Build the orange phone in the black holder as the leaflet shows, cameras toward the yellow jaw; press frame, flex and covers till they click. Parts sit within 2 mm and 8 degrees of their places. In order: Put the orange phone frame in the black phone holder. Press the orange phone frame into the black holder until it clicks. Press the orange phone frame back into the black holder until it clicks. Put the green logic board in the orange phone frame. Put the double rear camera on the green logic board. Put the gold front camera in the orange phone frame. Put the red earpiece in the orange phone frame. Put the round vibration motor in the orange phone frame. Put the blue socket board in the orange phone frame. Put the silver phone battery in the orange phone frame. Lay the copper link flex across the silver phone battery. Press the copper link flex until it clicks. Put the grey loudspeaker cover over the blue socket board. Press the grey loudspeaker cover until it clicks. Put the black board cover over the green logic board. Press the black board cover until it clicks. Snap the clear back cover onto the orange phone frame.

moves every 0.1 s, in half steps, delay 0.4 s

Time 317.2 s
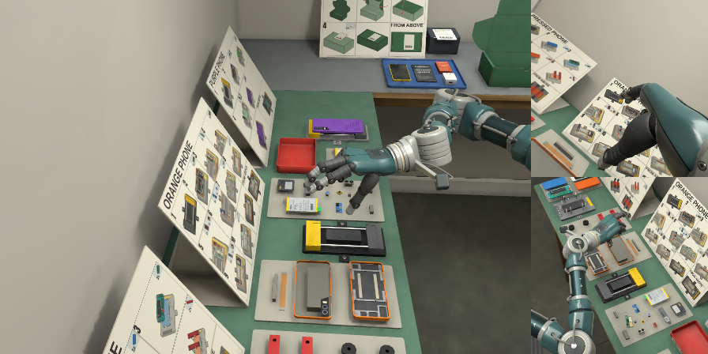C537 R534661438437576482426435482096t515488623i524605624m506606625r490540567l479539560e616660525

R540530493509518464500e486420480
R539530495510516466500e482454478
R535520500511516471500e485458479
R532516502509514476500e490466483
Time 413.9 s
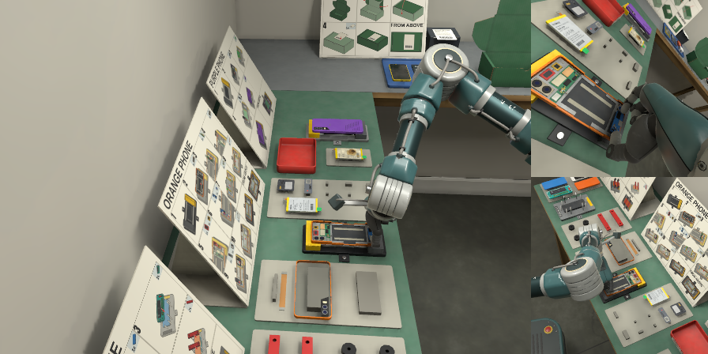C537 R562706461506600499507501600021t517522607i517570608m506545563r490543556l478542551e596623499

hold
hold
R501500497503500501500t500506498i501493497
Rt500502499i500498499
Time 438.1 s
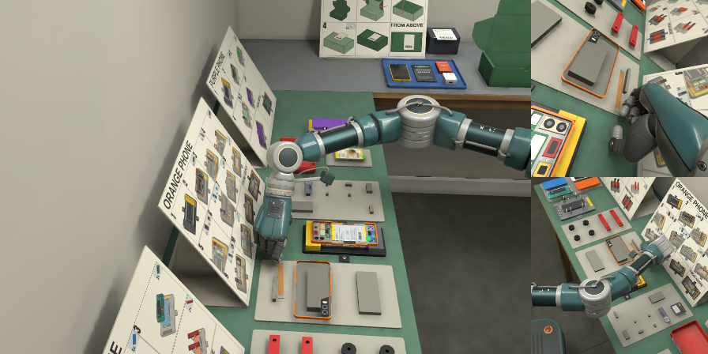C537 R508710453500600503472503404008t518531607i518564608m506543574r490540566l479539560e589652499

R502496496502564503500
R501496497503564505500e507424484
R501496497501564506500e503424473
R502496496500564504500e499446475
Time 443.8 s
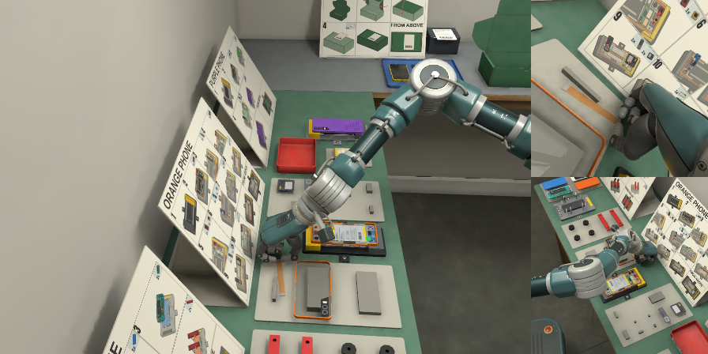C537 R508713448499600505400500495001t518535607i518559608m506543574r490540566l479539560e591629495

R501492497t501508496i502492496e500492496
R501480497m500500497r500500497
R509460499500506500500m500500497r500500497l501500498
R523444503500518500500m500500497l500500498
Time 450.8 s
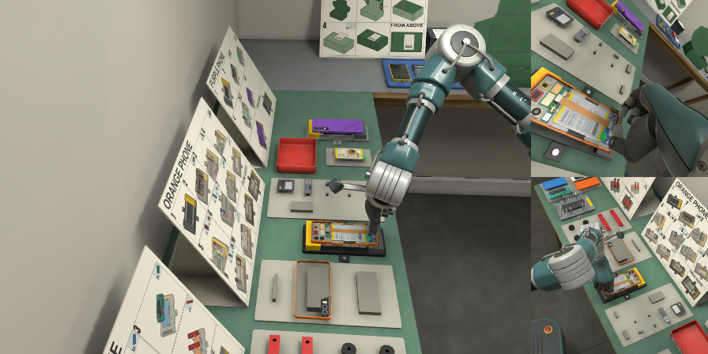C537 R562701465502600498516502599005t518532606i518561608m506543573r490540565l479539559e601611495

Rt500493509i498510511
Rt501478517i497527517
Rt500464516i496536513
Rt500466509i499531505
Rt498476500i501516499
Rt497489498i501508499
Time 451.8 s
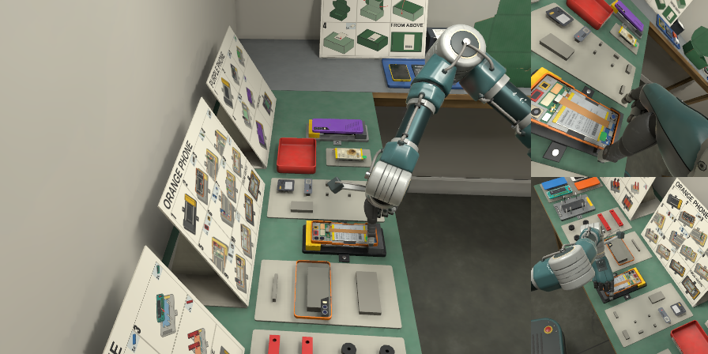C537 R562701465502600498517502599065t518493625i514602625m507544574r490540566l479539559e601611495

R496498498500482500500t500506501
R492498498498464501500i500495501
R486500499499448503500t500506501i500499500
R484500500499438503500i500501499
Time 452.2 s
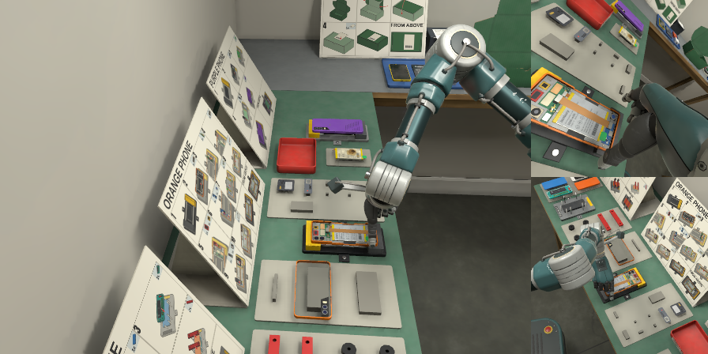C537 R562701465502600498517502599071t515488623i515605624m507544574r490540566l479539559e601611495

R483498498501432502500e524496525
R480498498501428502500i500504498e529496529
R480498498499428503500t500500499e535498535
R481498500499428503500t500498499i500507498e541508546
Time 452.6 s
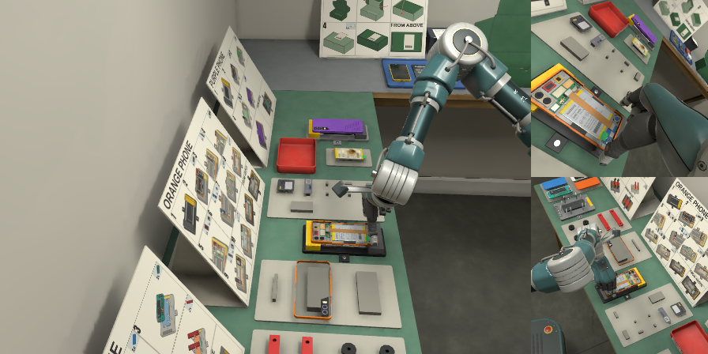C537 R560701465502600497494503600060t515494624i515594627m507544574r490540566l479539559e603611497

R483498498499428503500t500503500i500503499m500500499e543532561
R481500500501428502500t500500499i500507498m499500500e545540564
R481500500501428502500t500501500i500503498e547538560
R481498500499430503500t500499500i500504498m500500501e548544558
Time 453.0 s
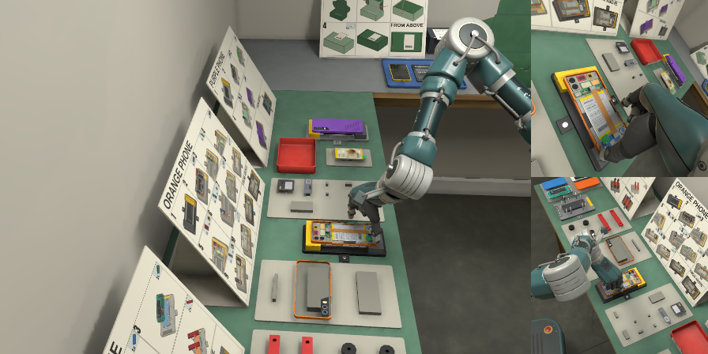C537 R556701465502600498448502585056t515497625i515593627m507544574r490540566l479539559e608610503

R486500499499436503500e544546551
R487500501499448503500i500504498
R490500499500462500500i500504498
R495498499500476500500t500502500i500507498
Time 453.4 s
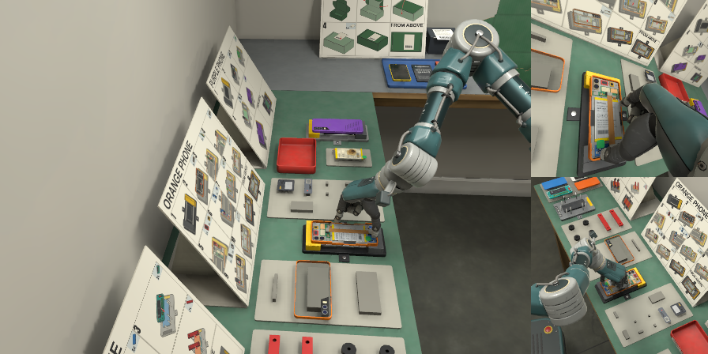C537 R552701465501600499413501549056t515498624i515594627m506544574r490540566l479539559e617616514

R498500497t500508501i500501500m500500498r500500499l500500499
Rt500499500i500504498m500500499r500500501l501500500
Rt500498500
Ri500503498m500500501r500500501l500500501
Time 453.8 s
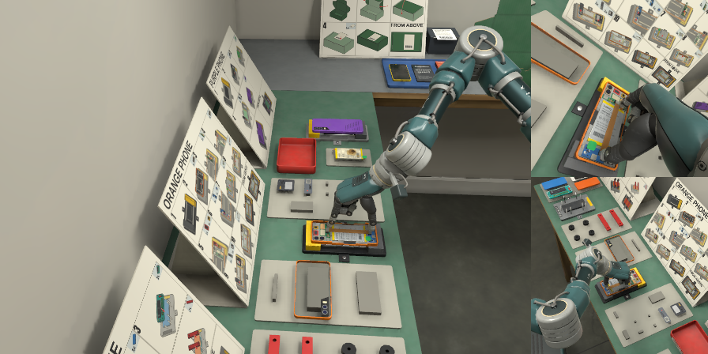C537 R549701465500600499401500514056t515497624i515593627m506544575r490540566l479539559e623622522

hold
R503504498i500504498
R503510498i500504498
R503512498t500504500i500504499m500500499r500500499l500500499
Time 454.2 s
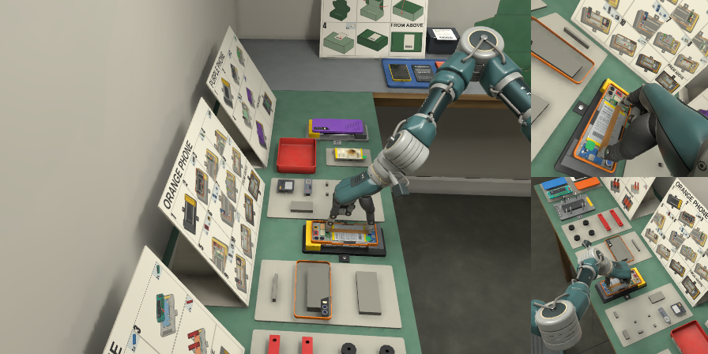C537 R548701465500600499400500509055t515499625i515594627m506544573r490540566l479539559e624622522

R502510499500498500500t500510501i500498500m500500497r500500497l501500497
R501510497t500515501i500493501
R502514496t500513501i500492501m500500497r500500497
R501520497m500500497r500500497l501500497
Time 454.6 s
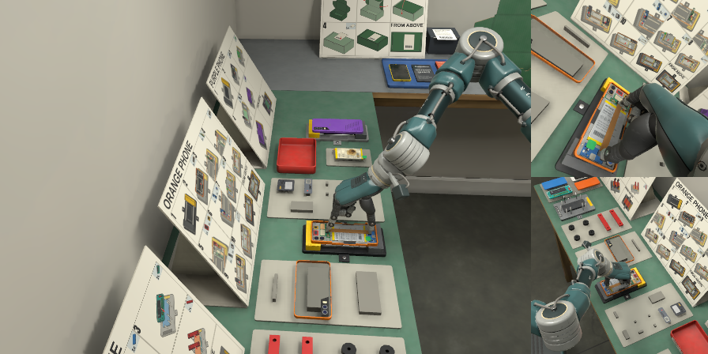C537 R549702465500600499400500509056t515498625i515593627m506544574r490540566l478539560e624623522

R502524499m500500497
R503528501m500500497r500500497
R503532501m500500497r500500497l500500498
hold
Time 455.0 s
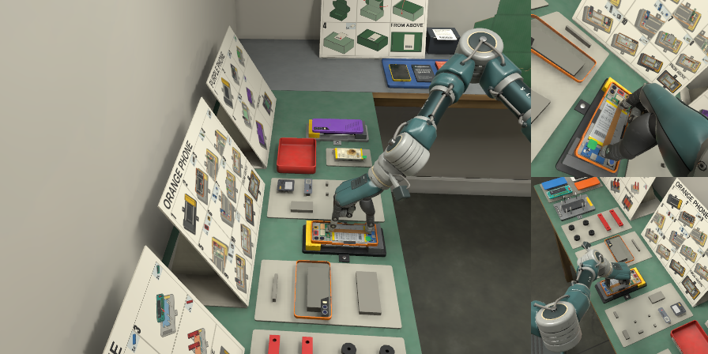C537 R549702465499600499400500508048t514503625i515587628m506544571r490540563l479539557e624624523

Rm500500497r500501497l500501498
R504524500
R504514500m500500497l500501499
R503504501e504494500
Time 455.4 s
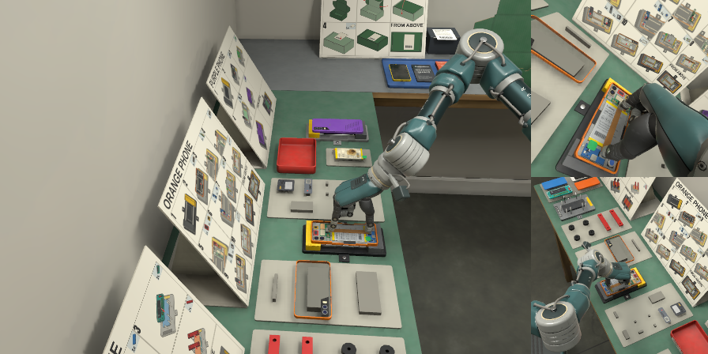C537 R548702465499600499400499508048t514502625i514586628m506544567r491540559l479539554e623624523

R503494501m500501498r499501499l500501499
R503494498
Rt500502500i500501499r499501499l500501499
Rt500484499i500515497m500499508r500499507l500498506
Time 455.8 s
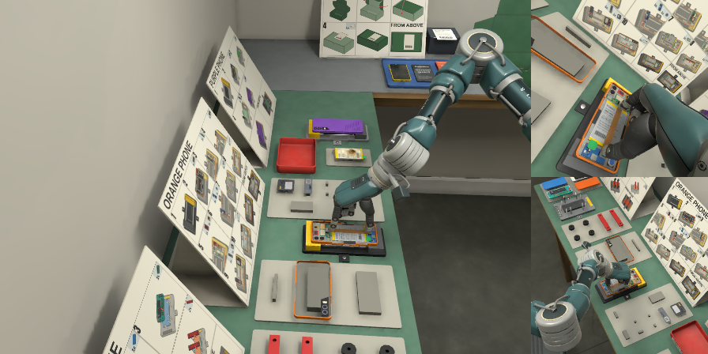C537 R549702465500600499400500508046t514504625i515587628m506544564r491541557l479540552e624624523

Ri500515497
Ri500514497
R503496498500502500500i500507498m500500506
R508494498501506502500i500507497r500500502l501500502
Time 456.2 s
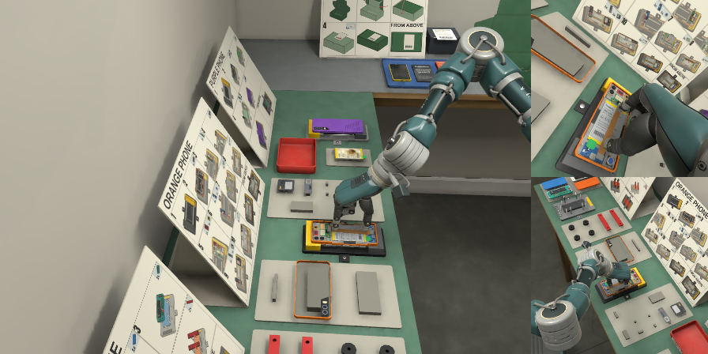C537 R549702465500600499400500509035t515513626i515580629m506545563r490542557l478541551e624623522

R508494498501508502500i500506498r500500502
Ri500506498r500500502
R501502497i500505498l500500501
R501506497
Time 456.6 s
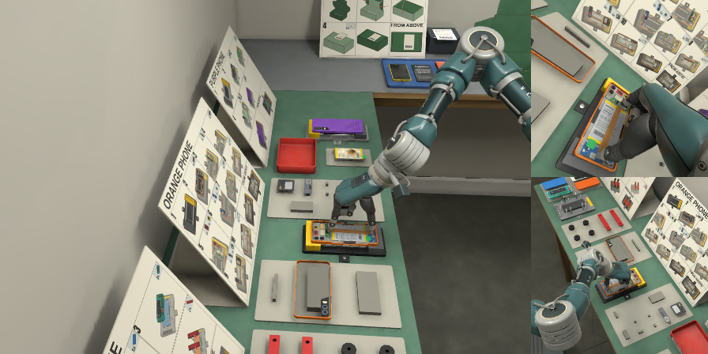C537 R549701465500600499400500509055t515497625i515591628m506543572r490541564l478539558e624622522

R501508497
R501506497
R501504497i500504498
Ri500504498
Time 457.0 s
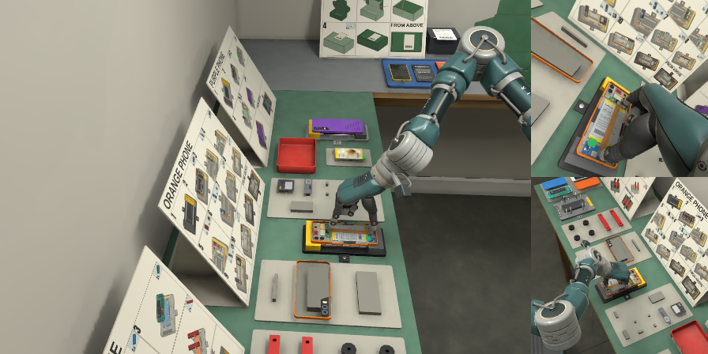C537 R550701465499600499401499512056t515497625i515593627m506543574r490541566l479539559e624622522

Ri500502499
Ri500503498
Ri500504497
hold
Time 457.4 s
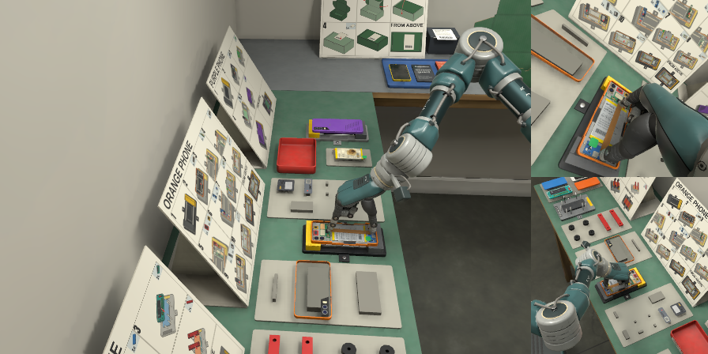C537 R550702465499600499401499512056t515497625i515593627m506543574r490541566l479539560e624623522

R502502499501500502500i500508495
Ri500503498
R501502497501496502500i500500501
R500500496500492500500
R496500498500492500500t499501499
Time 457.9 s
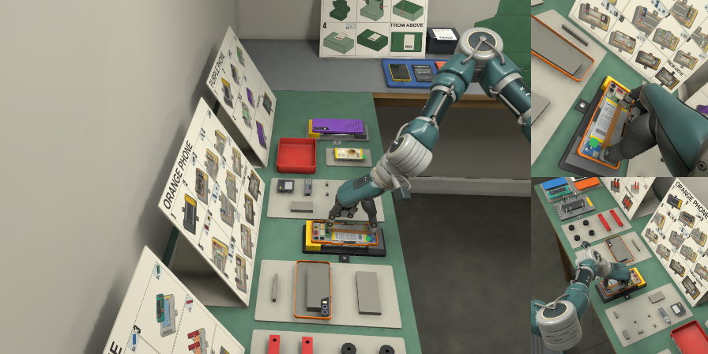C537 R550702465499600499401499512058t515497625i515596625m506543574r490541566l479539560e624623522

R495500499
hold
Ri500499500
hold
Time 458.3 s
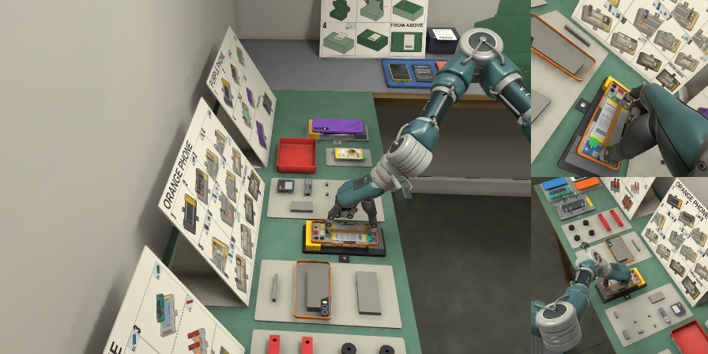C537 R550702465499600500400499509059t515497625i515598625m506543574r490541566l479539560e624624523

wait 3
R501502497501500497500
R501502497501502497500t501500501
R502500499500504500500
R502500499500504500500
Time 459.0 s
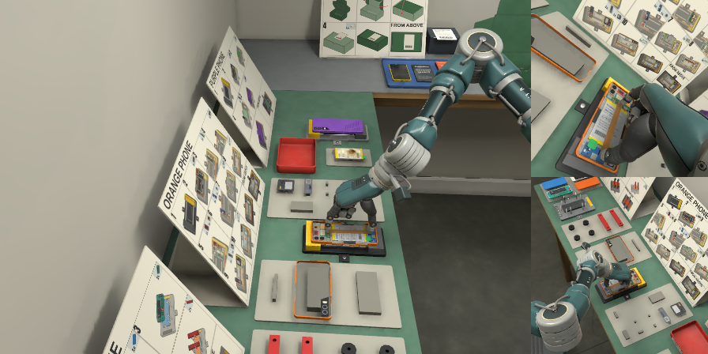C537 R549702465499600500400499508057t515497624i515596625m506543574r490541566l479539560e624624523

hold
hold
Ri499500500
hold
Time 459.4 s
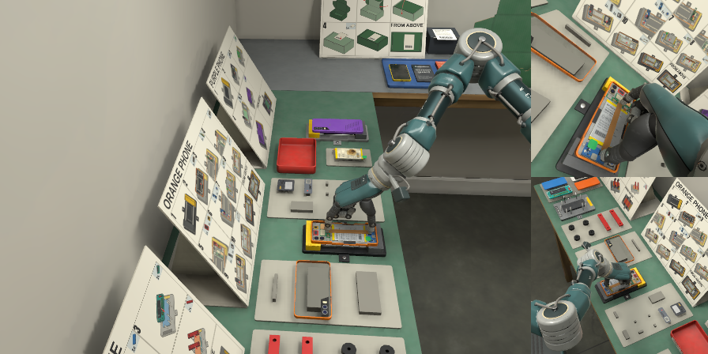C537 R549703465500600500400500509058t515497624i515596625m506543574r490541566l479539560e624623522

R501502497
R501506497
R501508497
R502510499
R502512499t501500500i501500501
R502514499
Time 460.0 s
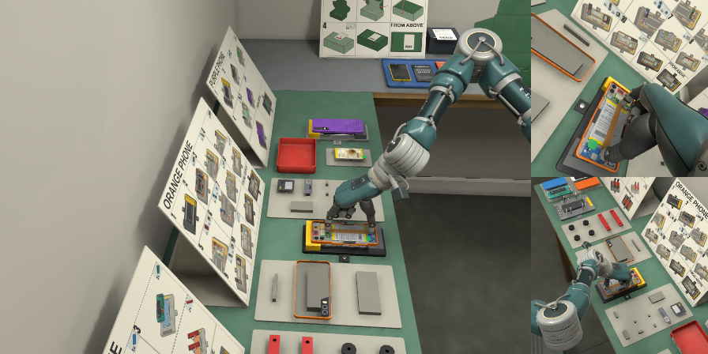C537 R549703465500600500401500510058t515497625i514596625m506543574r490541566l479539560e623623522

R503516498
hold
Rt501501500
Ri501500500
hold
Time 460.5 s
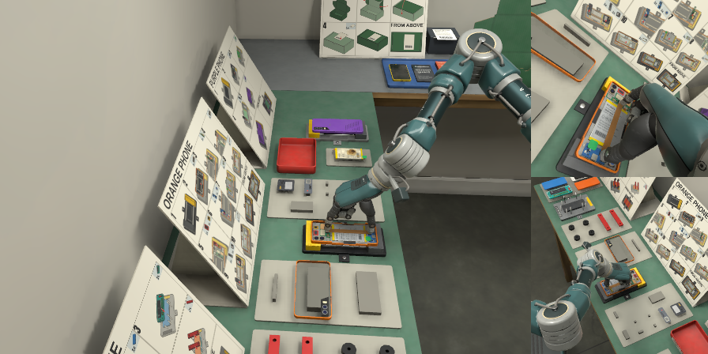C537 R549703465499600500400499510058t515497624i514596626m506543574r490541566l479539560e623624522

Rt502502500i502500499
R502518499
R502522499
R503524498
R503526498
Rt502503501
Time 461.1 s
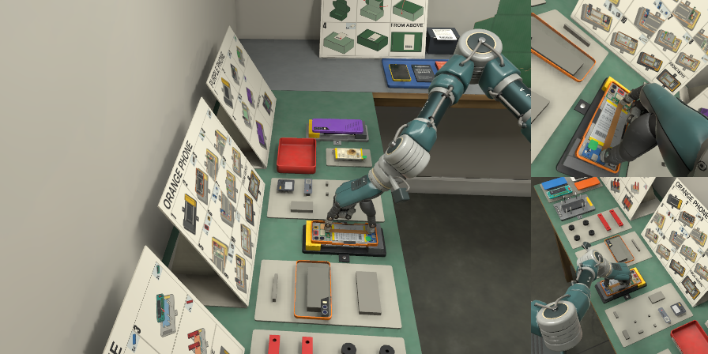C537 R549703465499600500401499510058t515496624i515596625m506543574r490541566l479539560e623624522

Ri501500501
hold
Rt503504501
hold
R504528500t503505502
R504532500
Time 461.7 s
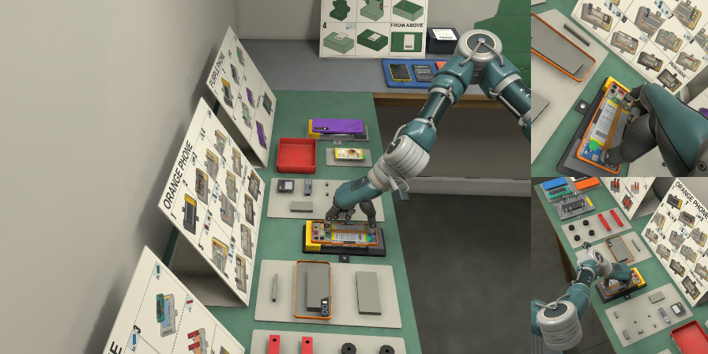C537 R549703465499600500401499510059t514496624i515597625m506543574r490541566l479539560e623624522

R504534500
R503538501t504505501
Ri502499501
Rt505506501
R504538500i503499501
hold
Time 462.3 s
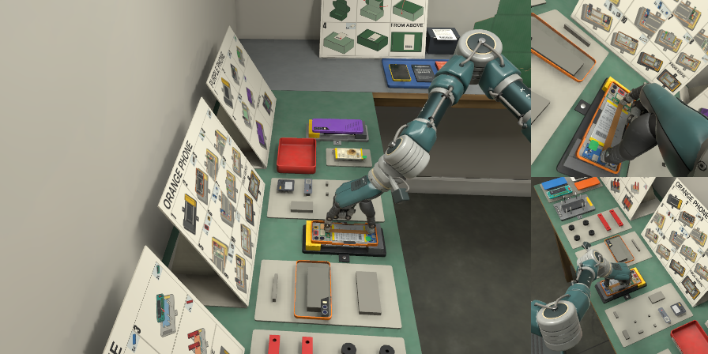C537 R549703464499600500401499510059t514496624i514597625m506543574r490541566l479539560e622624522

hold
R503526501t505506501
R503514501i503499500
R502506499t505506501
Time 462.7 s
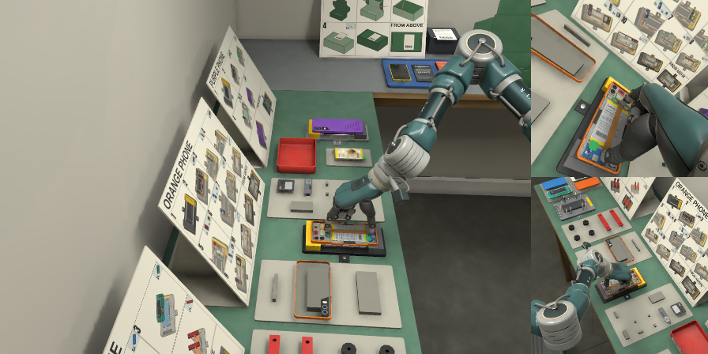C537 R549703464499600500401499510059t514496624i515597626m506543574r490541566l479539560e622624522

R503498498
R502490496
R502484496t502504501i500498500
R501486497t499501500
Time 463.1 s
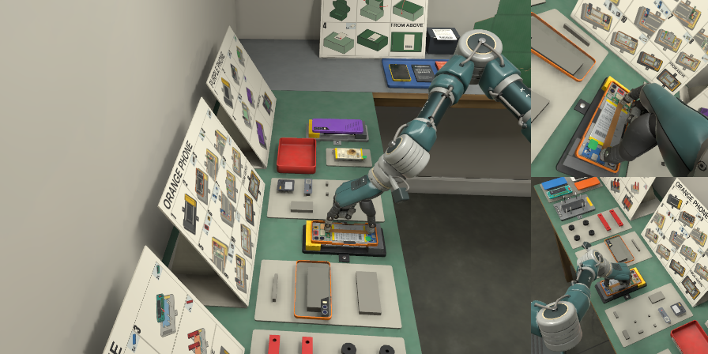C537 R549703465500600500401500510058t516498624i516597625m506543574r490541566l479539560e623624522

Rt497496500i498500500
Rt496495499i498501500
hold
hold
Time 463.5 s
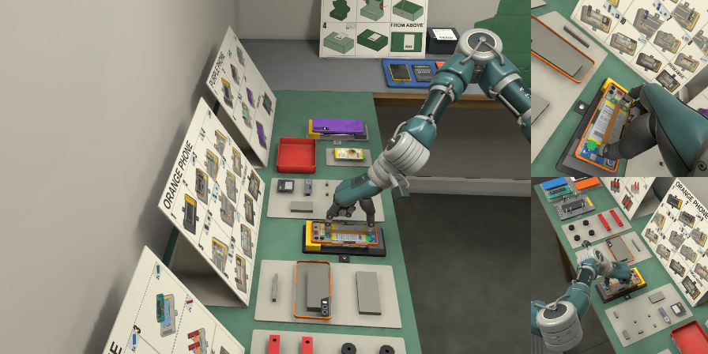C537 R549701465500600500401500510052t519502625i517595625m506543574r490541566l479539560e624624523

Ri500501500
Rt500497500i500503500
Rt500494499i500506499
Rt500492499i500506499
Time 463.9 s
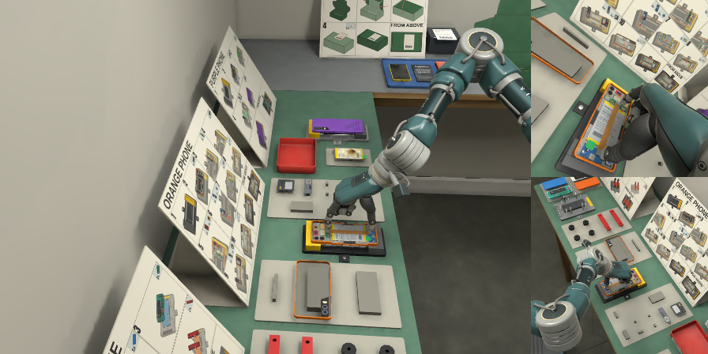C537 R549700465500600500401500510057t515497624i515596625m506543574r490541566l479539560e624623523

Rt500493499i500506499
Ri500504499
hold
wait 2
R499492498500494500500t500505501i500495501
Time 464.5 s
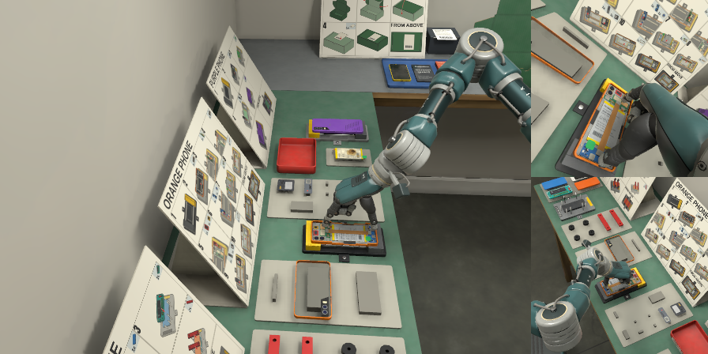C537 R549701465500600500401500510070t515489623i515604624m506543574r490541566l479539560e624623523

R496488498501486502500t500511501i500489501
R493488500499476503500t500513501i500488501
R490496499501468502500t500512499i500492500
R488500500500464500500t500511493i500491491
R489500497500462500500t500512485i500490486
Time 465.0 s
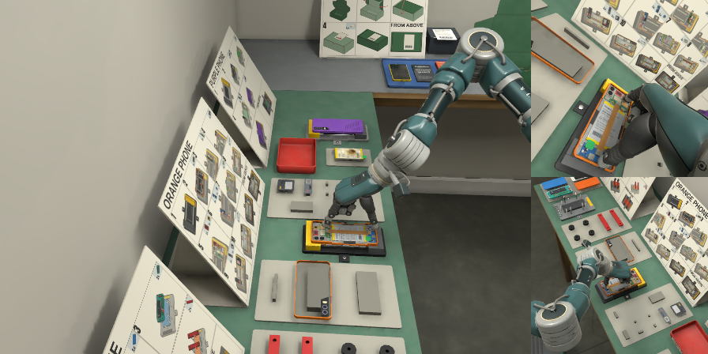C537 R549700465500600500400500508067t515490624i515601625m506543574r490541566l479539560e624623523

R489500497499460503500t501511484i501489483
R490500499501460502500t501509488i501491489e505506504
R488500500501460502500t501511495i501490495e502504503
R487498498501460502500t501510498i501490499
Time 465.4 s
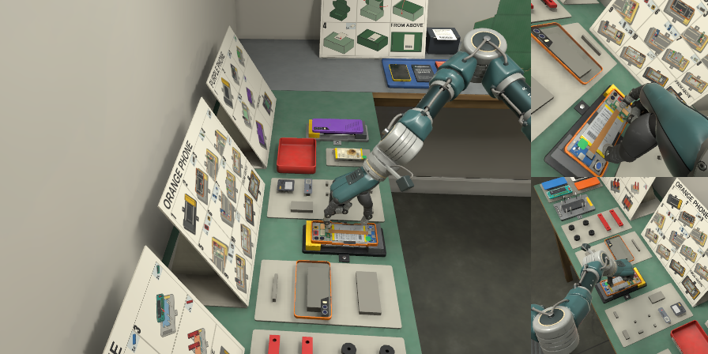C537 R546699465499600500401499486042t515507621i515586622m506543574r490541566l479539560e627624524

R487500498501460502500t501511500i501489500
R487500498501460502500t501508500i501495500
R487500498501460502500i501495500
R489500497501460502500t500503500
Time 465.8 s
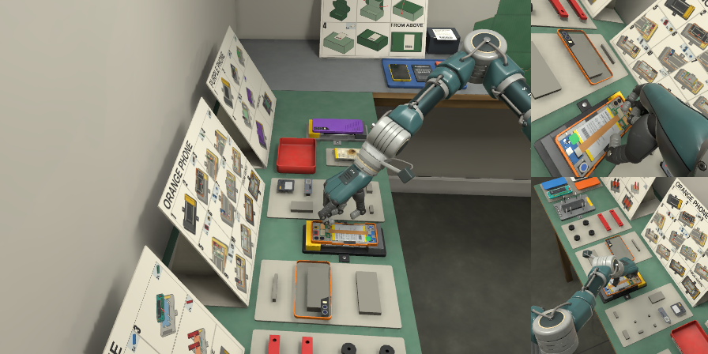C537 R544699465498600500409498459023t516520607i516573608m506543574r490541566l479539560e628625525

R489500497501460502500t499495499i500497499
R489500497501460502500t500497500i500499500
R487500498501460502500t500499500e480530498
R487500498502460503500t501503499i501497499m500500499r500500499l500500499e475526494
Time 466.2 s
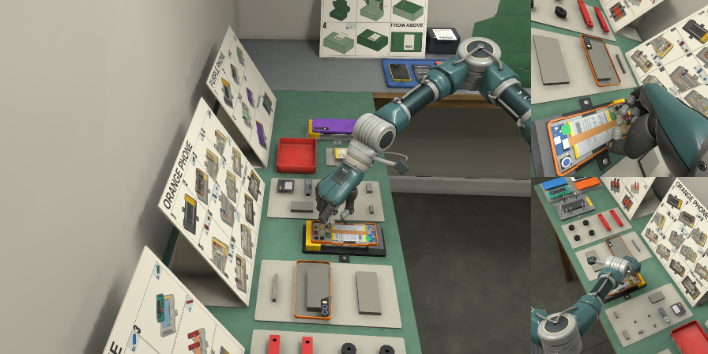C537 R541699465496600500423497436009t518530607i518565608m506543574r490541566l479539560e626630526

R487498498502460503500t500502500i500500499m499500500r500499500l501500500e474526492
R489498497501460502500t500502499i500499499e473524490
R489498497501460502500t500501500i499502500r500500501
R487498498501462502500i500501501
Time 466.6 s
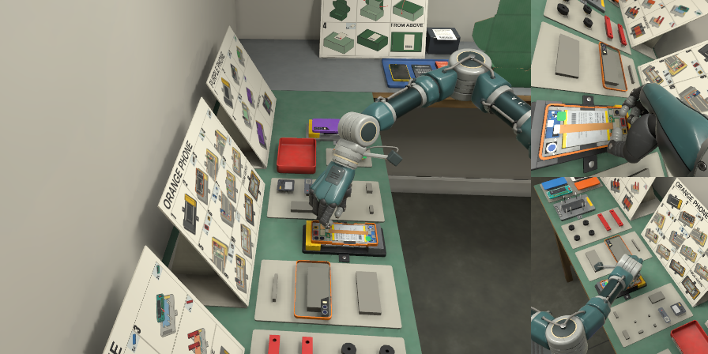C537 R538699465495600499443497418010t517528607i518563608m506543574r490541566l479539560e623637526

R488500500503464501500m501500500
R490502499503468501500
R494518497503474501500
R496532498501482502500
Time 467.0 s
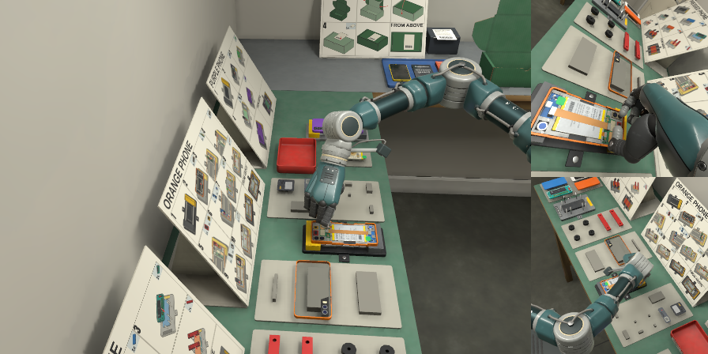C537 R535699465494600499468497405008t517530606i518563607m506543574r490540566l479539560e617641524

R499528498
hold
R501500497
hold
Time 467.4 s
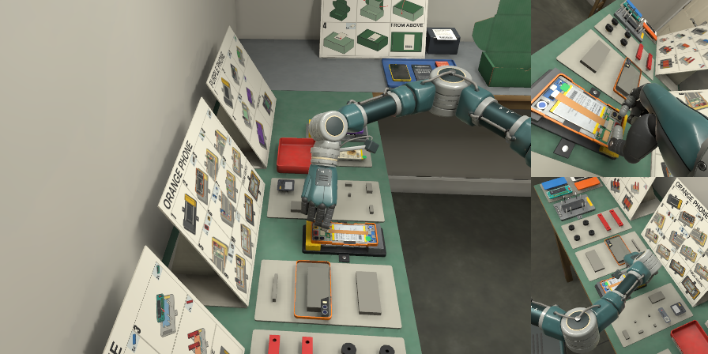C537 R533701465493600499488498401008t518530606i518563608m507543574r490540566l479539560e611645521

hold
R510506497
R517512497e505498504
R515518498e508498505
R505516497e497504499
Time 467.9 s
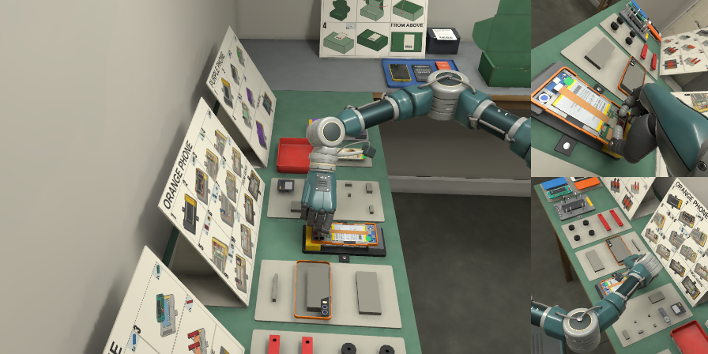C537 R533704466493600499490498400008t518530606i518563608m507543574r490540566l479539560e610647521

Re497510499
R501504497
hold
Rt500500501
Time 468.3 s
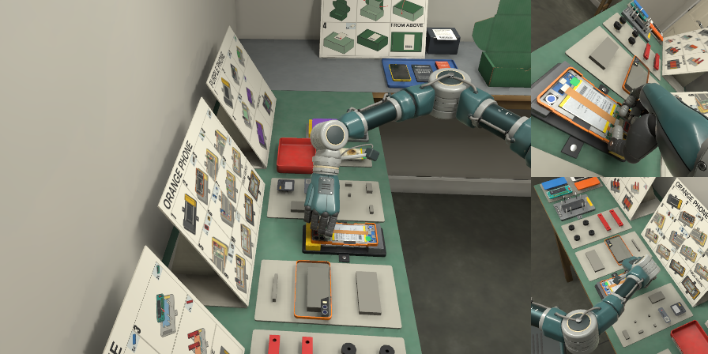C537 R535706465493600499490498401008t518530606i518563608m507543574r490540566l479539560e612647522

hold
R501500497t500504501i500495500
Rt500504500
R500502496t500504500i500495500
Ri500495500
